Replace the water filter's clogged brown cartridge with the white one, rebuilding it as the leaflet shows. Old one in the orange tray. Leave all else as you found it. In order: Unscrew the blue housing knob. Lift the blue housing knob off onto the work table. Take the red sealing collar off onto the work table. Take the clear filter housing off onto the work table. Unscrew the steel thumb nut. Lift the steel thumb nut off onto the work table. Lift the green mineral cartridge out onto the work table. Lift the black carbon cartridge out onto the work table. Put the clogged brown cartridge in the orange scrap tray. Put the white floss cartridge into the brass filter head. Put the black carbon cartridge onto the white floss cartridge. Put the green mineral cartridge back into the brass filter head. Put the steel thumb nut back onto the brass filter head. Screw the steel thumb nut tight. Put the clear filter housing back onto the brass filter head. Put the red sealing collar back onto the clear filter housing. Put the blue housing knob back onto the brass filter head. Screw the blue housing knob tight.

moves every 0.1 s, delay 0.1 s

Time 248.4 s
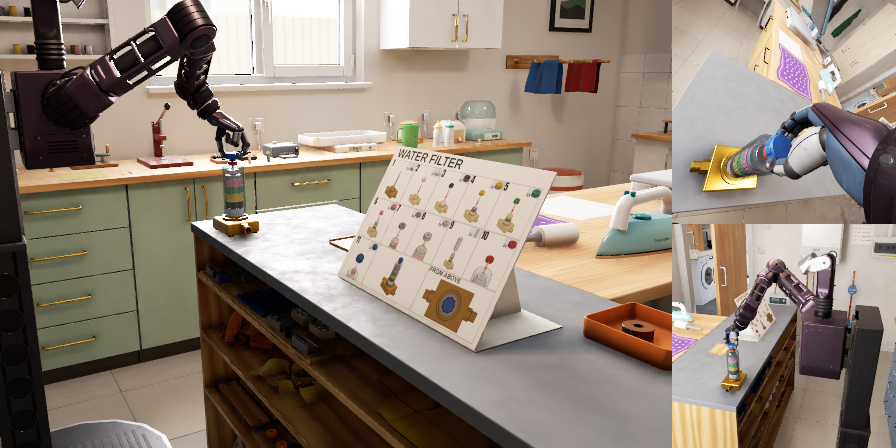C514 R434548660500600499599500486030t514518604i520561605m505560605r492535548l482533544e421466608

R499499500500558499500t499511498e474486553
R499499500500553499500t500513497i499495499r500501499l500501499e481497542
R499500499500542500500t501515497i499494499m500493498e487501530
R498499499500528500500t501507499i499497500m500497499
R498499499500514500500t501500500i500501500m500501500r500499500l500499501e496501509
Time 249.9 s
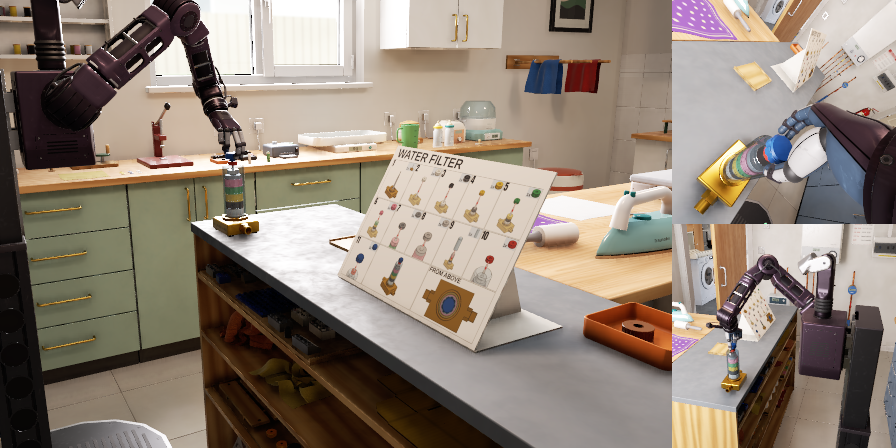C514 R434548660500600499573499432045t513510604i520568605m505568605r492534553l482532548e411461625

R498499499500445500500
R499500500500443501500r500500502l500500501e520505450
R499500501500443501500e529520438
R499500501501443501500e535538428
R499500500501443500500e532551425
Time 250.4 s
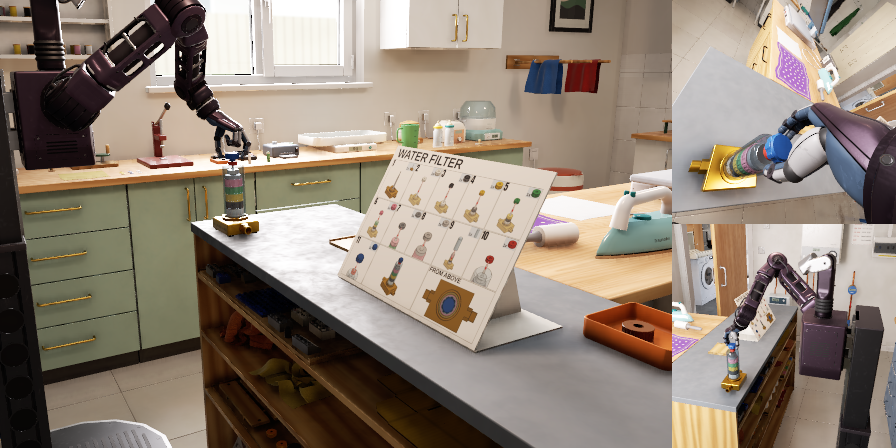C514 R433548660499600499597501525045t513510604i520568605m505568605r492534556l482532550e422467598

R500500500501443500500e522554430
R501500500501447500500
R500499501501451500500
R499499501500454500500
R500499501500457500500e502519484
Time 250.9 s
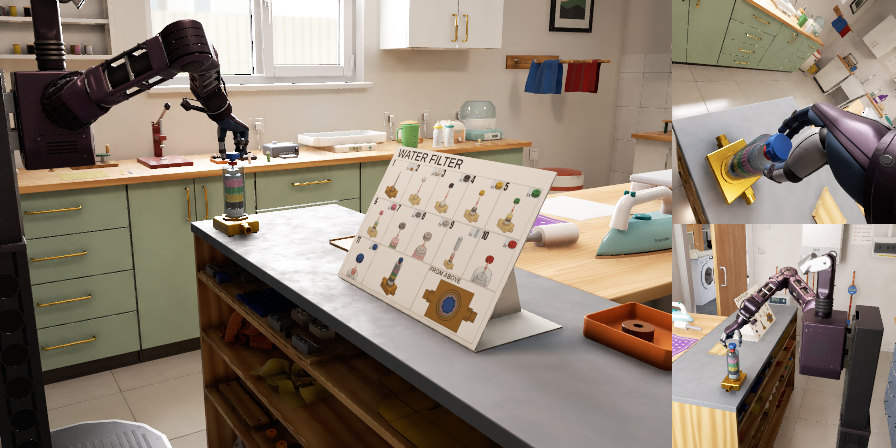C514 R433548659500600499539501592045t513510604i520568605m505568605r492534556l482532550e426483574

R501500501501458500500e508534489
R500501501501457501500e511542494
R500500500500453500500e512540506
R499500500500447500500t500506500i500495500m500494500
R498500501501444500500t500511500m500490500
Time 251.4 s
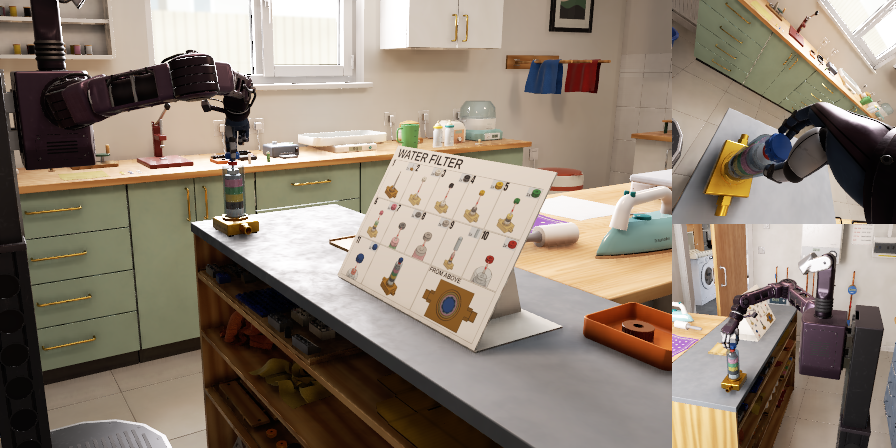C514 R434548659499600499461500592043t513511605i520567605m505566605r492534556l482532550e432501575

R497500502501444501500t500505500m500495500e511512539
R498499501500452501500t500504500i500496500m500501500e507498538
R498499501500464500500t499499500i500496501e503490530
R498499500500479499500i500496501
R498500500500494499500t500504499i500499500m500497499
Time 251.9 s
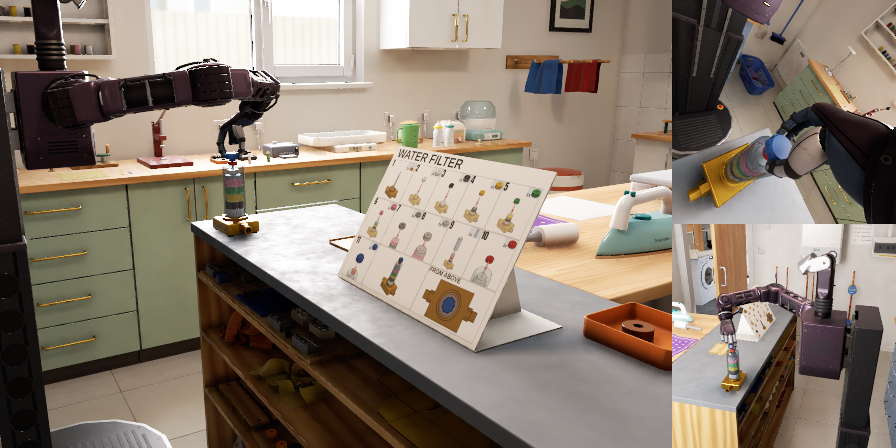C514 R434548660498600500409498542034t513515605i520561606m505564605r492534556l482532550e435501591

R499500499500512499500t501512498i499498499m500494499r500500498l500501499
R500500500500526499500t501517496i499494498m500492498l501500498e496494477
R499500500499540499500i499493498m500492498r500500497l501500498
R498499500499551500500t502516497i499491498m500491498l501500498
R498499500500555500500t502515497r500500498l501500498e488484465
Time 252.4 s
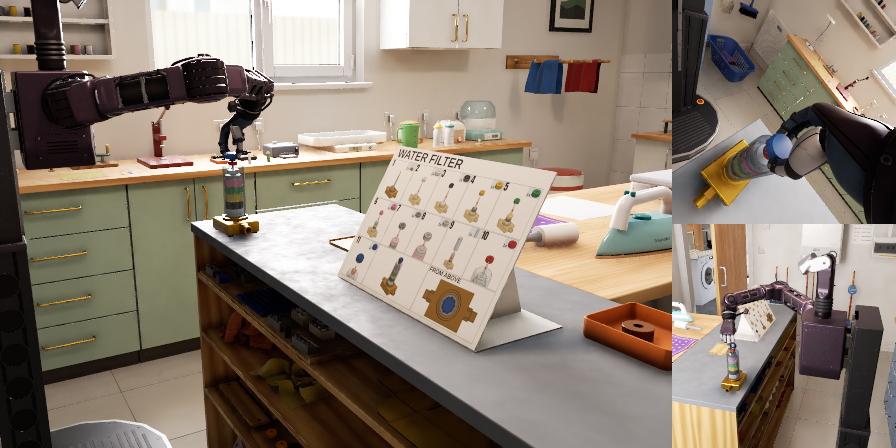C514 R434548659499600499442500581030t512519604i520561605m505561605r492534553l483533548e432499579

R499499500500553499500r500500498l500500498
R498500500500549499500t503515496r500500498l500500498
R498500501500545500500
R498500500500543500500r499500498l500500498e496491497
R498500500500545500500
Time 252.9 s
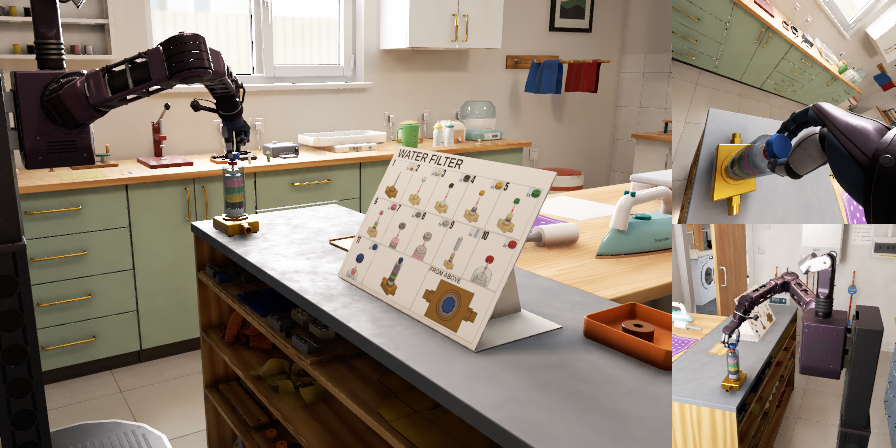C514 R434548659499600499523501597029t511519604i520561605m505561605r492534550l482533545e428488572

R499500501500549499500t504515496m500491497r500500498l500501499
R499499501500553499500
R499499501499556499500e505485542
R498500502499558499500r500501499l500501499e498468556
R498500502499558499500e485452567
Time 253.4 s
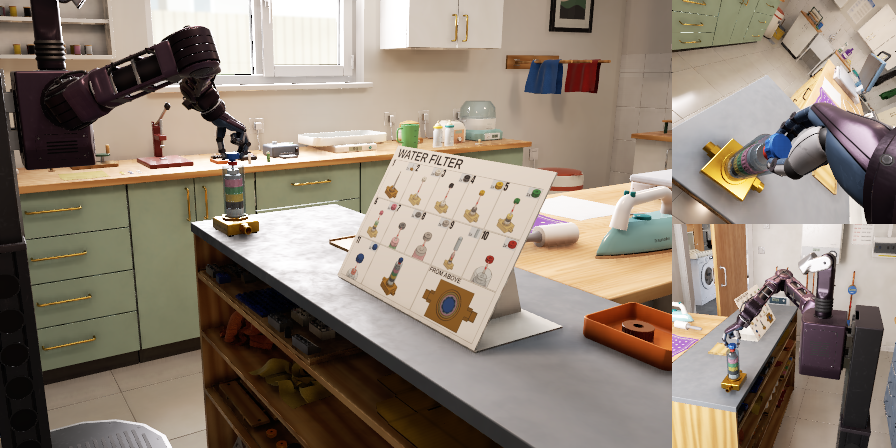C514 R434548659499600500591501540029t513519604i520561605m505560605r492534548l482534544e429482588

R499499501498558499500e472447572
R499499501498558499500e463454571
R499499500498558499500m500492498r499501499l500501500e462467566
R500499500499558499500e473487553
R500499501499550499500e482497540
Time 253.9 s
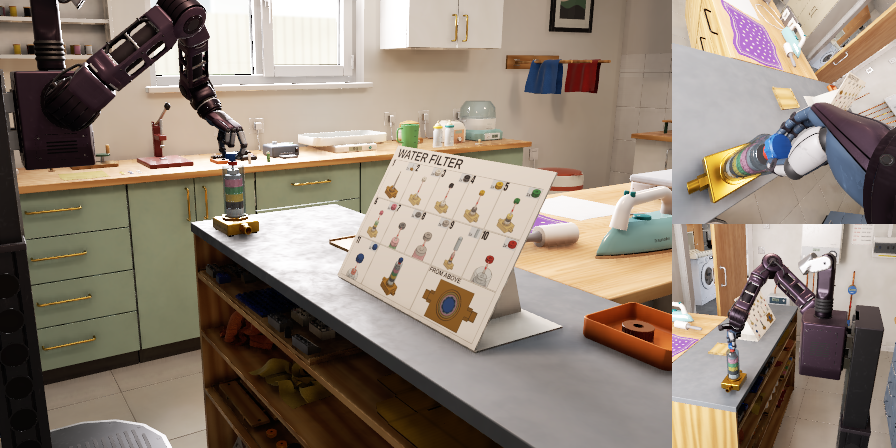C514 R433548659500600500583500444029t513518604i520560605m505560605r491535547l482535543e414463620

R500499501499540499500t502514497i499493499m500494498r500501500e489502528
R499499500499524500500t501506499i500497499m500497499
R499499500500510500500t501500500i500501500m500501500r500499500
Rt501497500i500503500m500503500r500499500
Rt501496500i500505500m500505500
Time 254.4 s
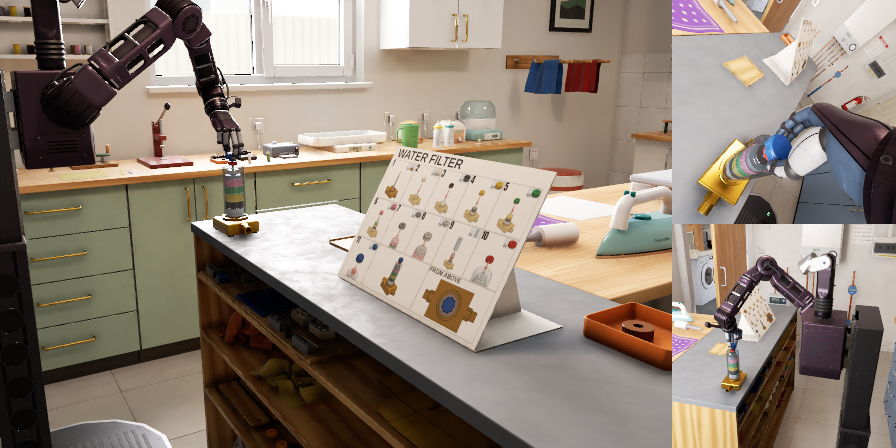C514 R434548659500600500555500417033t512516604i520562605m505562605r491535547l482535543e412463627

Rt501494500i500507500m500507500r500500502l500499501
R499500501i500505500m500505500r500499503l501498504
Rt500497500l500499503
R499500501499499500500r500499505l500499504
R499499500499490500500l500499503
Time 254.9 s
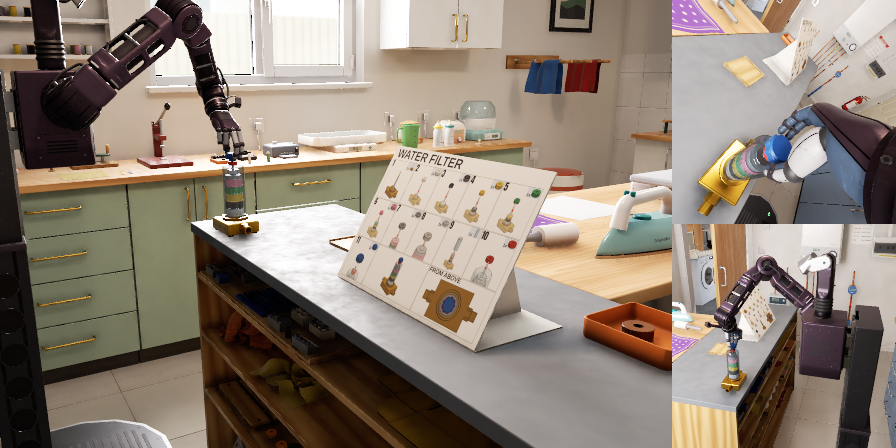C514 R434548659500600499556499417045t513510604i520568605m505568605r491534551l482534547e412464627

R499499500500477500500
R498499500501462500500r500500502l501500502
R498500500500451501500e506493469
R498500500500445500500
R498500500501442500500e521508447
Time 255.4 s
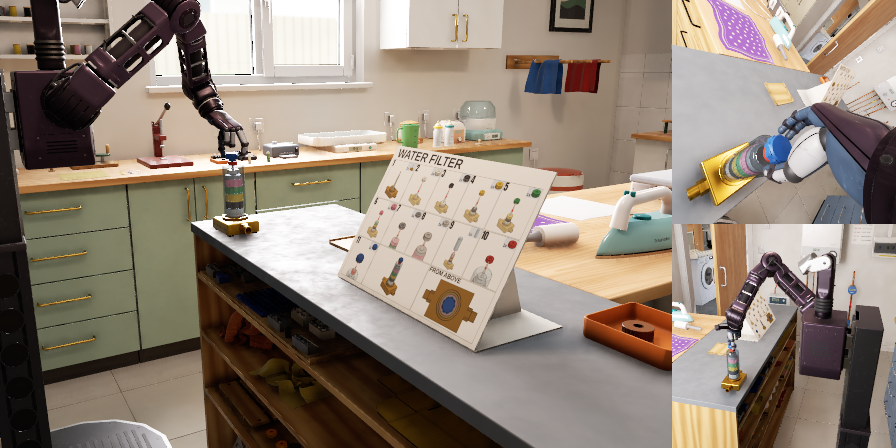C514 R434548660500600499596500471045t513510604i520568605m505568605r492533555l482533550e414460616

R498499500501443501500e533526433
R499500500501443501500e537546425
R501500500501443500500e528553427
R501500500501443500500e516551434
R500500500501448500500
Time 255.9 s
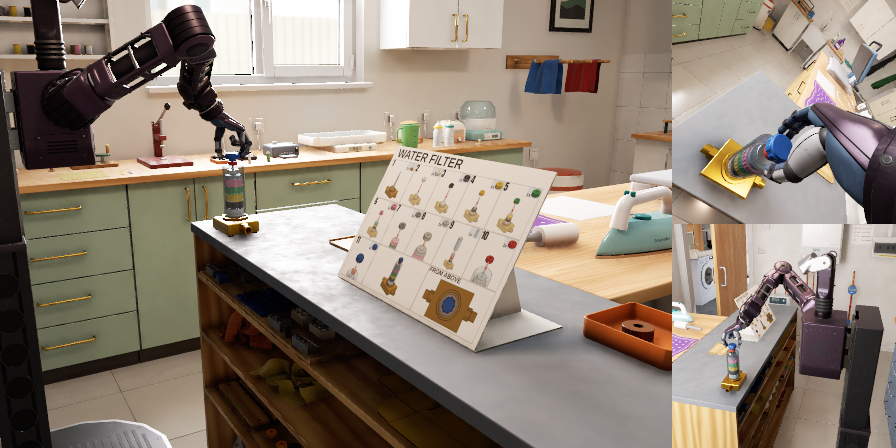C514 R433548659499600500575501566045t513510604i520568605m505568605r492533555l482533550e427480581

R499500501500452500500
R499500501500455500500
R500499502501458500500e503519487
R501499501501459500500e508533491
R501500500501456500500e512543500
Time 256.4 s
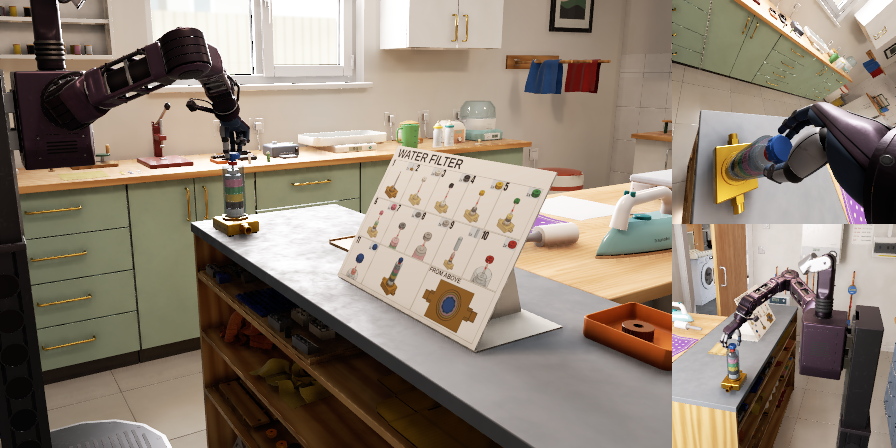C514 R433548660500600500506500600045t513510604i520568605m505568605r492533555l482533550e428490572

R500501500500449500500
R499500501500444501500t500511500i500490500m500490500
R498499502500441501500t500505500i499498500m500498500
R497500502501446500500i500497500m500498500e509508537
R498500500501455500500t500504500m501500500e506500535
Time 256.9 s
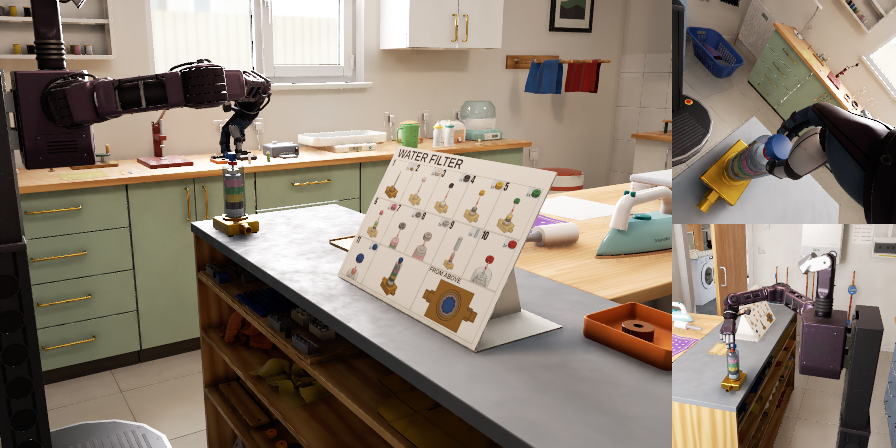C514 R434548660499600500423499564036t513516604i520564605m505564605r492533555l482533550e434503584

R499499499501470500500t500504500i500500501m501500500e502492524
R498499500500486500500t500502500i500499500m500499500
R498499501500502499500t500507498i499496499m500496499r500500499l500500499
R498500501499517499500t500514497i499492498m500493498r500500497l500500498
R498500500499532499500t500513497i499494499
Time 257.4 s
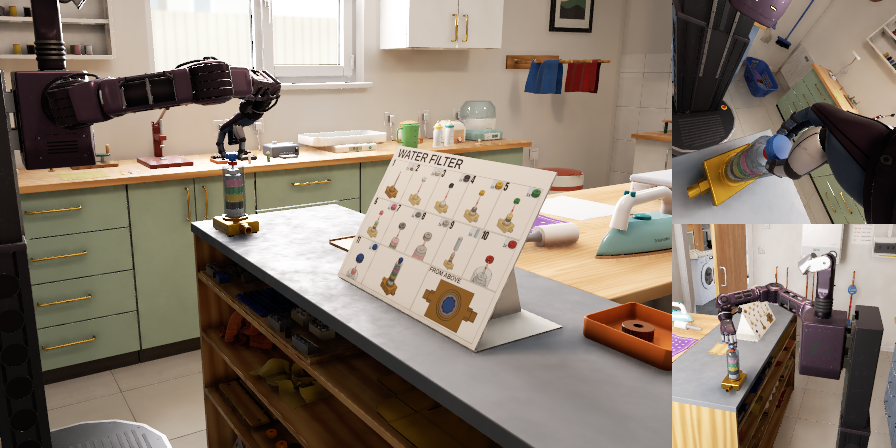C514 R434548659499600500413499550031t513518604i520561605m506562605r492533554l482533549e435501588

R498499500500546499500t501511498l501500498e492490464
R499499501500553499500r500500498l501500498
R499499501500554500500t502512498i499494499m499495499r500500498e487480468
R499500501500552500500t502514497i499493499m499493499r500500498l500500498
R499500501500548500500t502515496i499492498r500500498l500500498
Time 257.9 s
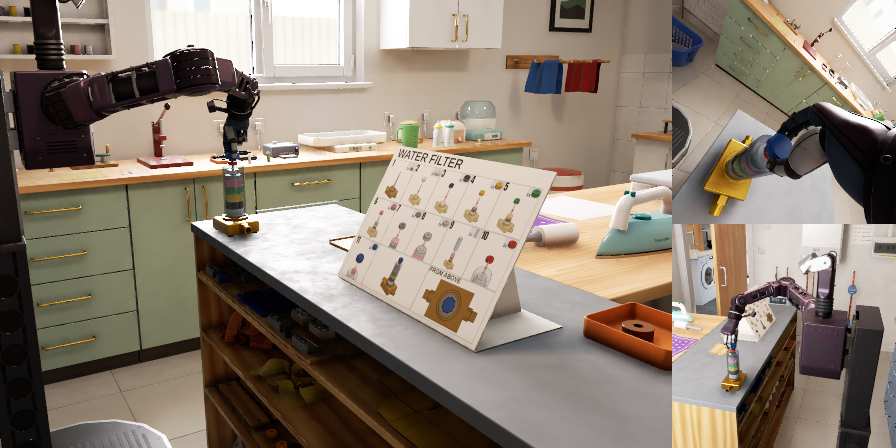C514 R434548659500600499483501598030t513519604i520561605m505561605r492533551l482533546e429492573

R499500501500543500500t501515496m500493498r500500498
R499500501500543500500i499492499r500501498l500501498e497490500
R499500501500545500500m500493498e504506504
R500500501500549500500t502513497i499493499
R500500501500553500500t503515496i499492498r500501499l500501499
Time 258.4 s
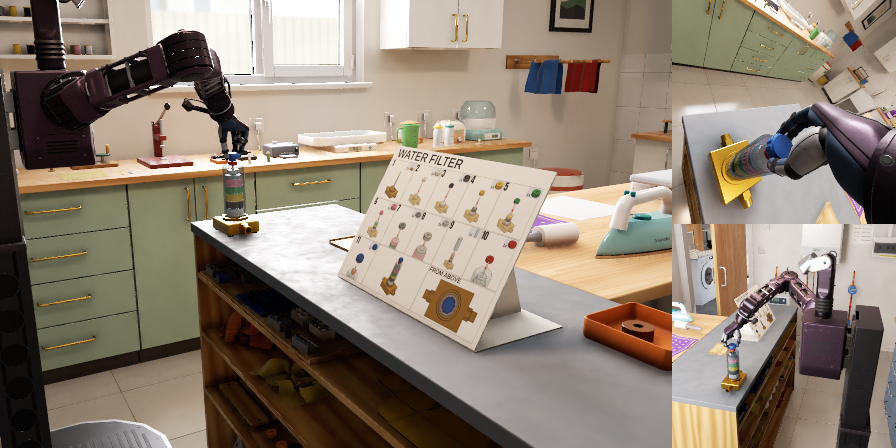C514 R433548659499600500557501582030t513519604i520561605m505561605r492534548l482534544e429488575

R499500501500556499500e502477545
R499500501500558499500t501515496e492457560
R499500501499558500500r500501499e479447569
R500500501499558500500t500510498i499495499m500495499e469449571
R500499500499559499500t501510498e463459569
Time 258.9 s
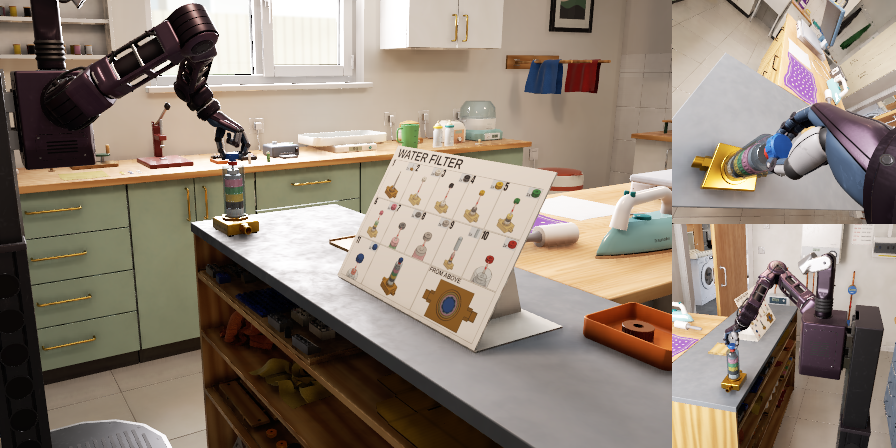C514 R433549660499600499600501496030t513518604i520561605m505561605r492535547l482535543e423469604

R500499500500559499500r499501500e472480557
R499500500500556499500t501512497e479494546
R499500499500547500500t501514497i499494499e486500534
R499499499499535500500t501511498i499495500m500496499e486499526
R499499499500520500500t500504500i500499500m500499500
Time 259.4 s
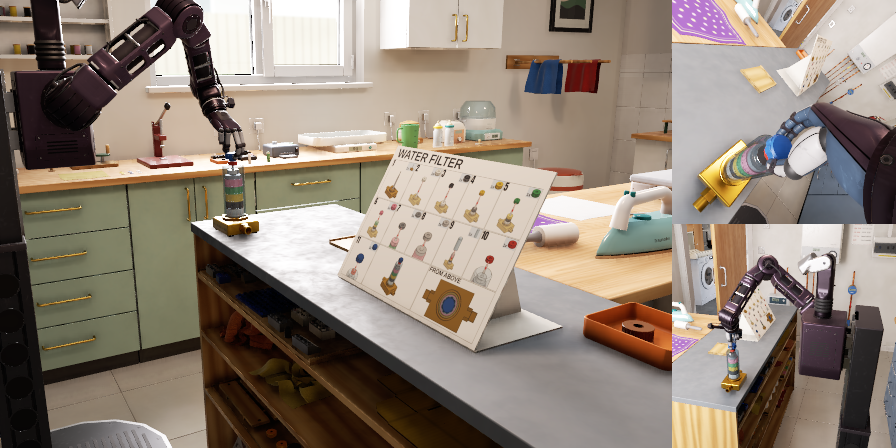C514 R434549660500600499560499420030t513518604i520560605m505561605r491536547l482535543e412463627

R499499499500508500500t500499500i500502500m500501500
Rt500497500i500504500m500504500
R498500500t501496500i500506500m500505500
Rt500495500i500505500m500506500r501498502l500499503
Rr500499503
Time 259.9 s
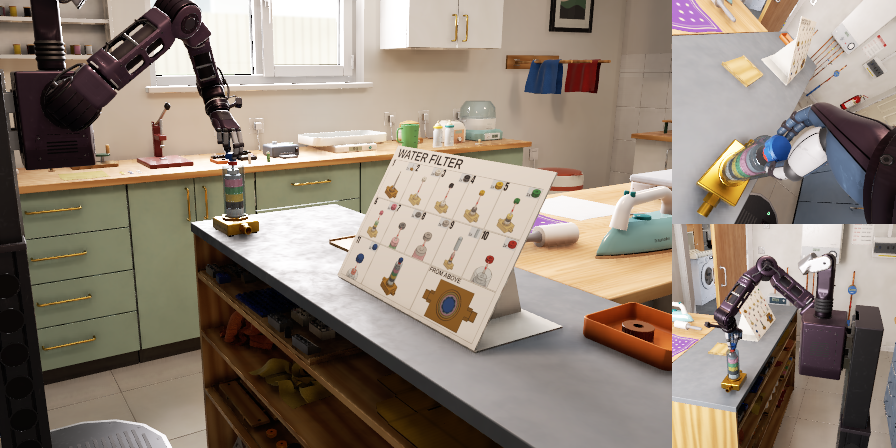C514 R434548659500600499554499416041t513513605i520566605m505566605r491536547l482535543e411463628

Ri500502500r500498505l501498505
Rt500499500l500500503
R499500500500493500500r500500502l500500502
R499500500500481500500r500500502l500500501e497492494
R499499500500467500500l500500501
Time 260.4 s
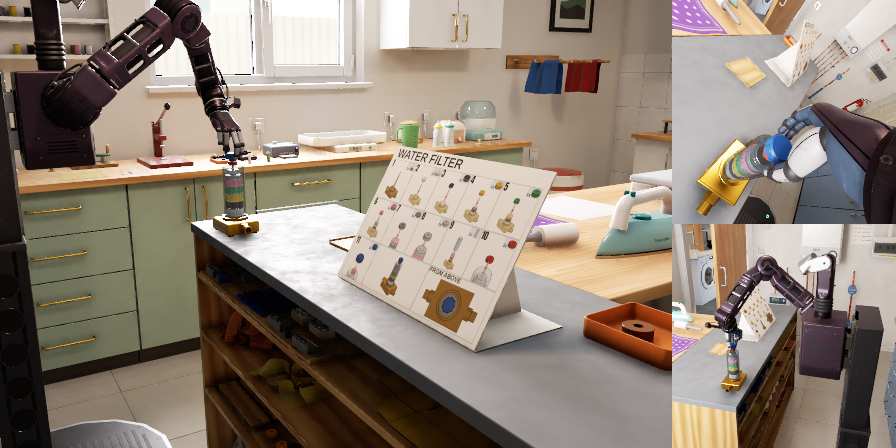C514 R434549659500600499564499423045t513510605i520568605m505568605r491534553l482534548e411462627

R499499500500454500500r500500502e506492472
R499499500501445500500r500500502l501500501
R499500499501443501500e521505448
R498500500500443501500e533523436
R498500501501442500500l500499501e539543426
